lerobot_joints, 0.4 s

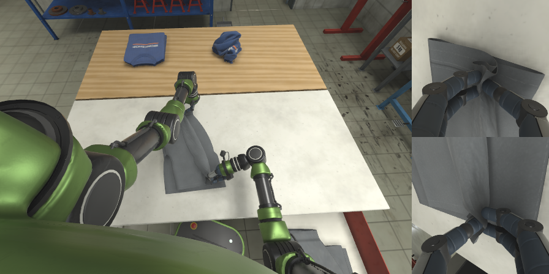R joints -24 1 88 71 -99 85, 338 81 843, -29 43 -86, 48 -71 -52, 0, tips 0 -4 144, 12 10 146, -12 8 146. L joints 10 41 40 9 -76 111, 651 371 833, -27 42 -87, 47 -73 -50, 0, tips 0 11 144, 12 -7 147, -12 -7 146. Torso joints 675. Base. Head 20 60. Camera 97 24 1664, 46 17 -87, 34 -94 0
{"right_j1.pos": -23.8, "right_j2.pos": 1.0, "right_j3.pos": 88.0, "right_j4.pos": 70.5, "right_j5.pos": -99.1, "right_j6.pos": 85.4, "right_grip.pos": 0, "right_thumb_x.pos": 0.0, "right_thumb_y.pos": -3.5, "right_thumb_z.pos": 144.4, "right_index_x.pos": 11.5, "right_index_y.pos": 9.9, "right_index_z.pos": 146.4, "right_middle_x.pos": -11.5, "right_middle_y.pos": 8.3, "right_middle_z.pos": 146.2, "left_j1.pos": 10.2, "left_j2.pos": 40.8, "left_j3.pos": 39.6, "left_j4.pos": 9.5, "left_j5.pos": -76.5, "left_j6.pos": 110.7, "left_grip.pos": 0, "left_thumb_x.pos": 0.0, "left_thumb_y.pos": 10.7, "left_thumb_z.pos": 144.2, "left_index_x.pos": 11.5, "left_index_y.pos": -6.6, "left_index_z.pos": 147.0, "left_middle_x.pos": -11.5, "left_middle_y.pos": -6.6, "left_middle_z.pos": 146.2, "t1.pos": 674.9, "forward.pos": 0.0, "left.pos": 0.0, "turn_left.pos": 0.0, "pan.pos": 20.1, "tilt.pos": 60.1}

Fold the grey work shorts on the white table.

{"right_j1.pos": -26.5, "right_j2.pos": 1.1, "right_j3.pos": 98.4, "right_j4.pos": 73.2, "right_j5.pos": -101.0, "right_j6.pos": 96.6, "right_grip.pos": 0, "right_thumb_x.pos": 0.0, "right_thumb_y.pos": 25.0, "right_thumb_z.pos": 124.7, "right_index_x.pos": 11.5, "right_index_y.pos": -14.7, "right_index_z.pos": 133.4, "right_middle_x.pos": -11.5, "right_middle_y.pos": -16.0, "right_middle_z.pos": 133.4, "left_j1.pos": 13.4, "left_j2.pos": 35.8, "left_j3.pos": 53.9, "left_j4.pos": 14.7, "left_j5.pos": -83.8, "left_j6.pos": 110.1, "left_grip.pos": 0, "left_thumb_x.pos": 0.0, "left_thumb_y.pos": -19.3, "left_thumb_z.pos": 126.0, "left_index_x.pos": 11.5, "left_index_y.pos": 19.7, "left_index_z.pos": 132.5, "left_middle_x.pos": -11.5, "left_middle_y.pos": 17.2, "left_middle_z.pos": 133.1, "t1.pos": 674.9, "forward.pos": -0.1, "left.pos": 0.2, "turn_left.pos": 0.0, "pan.pos": 20.1, "tilt.pos": 60.1}
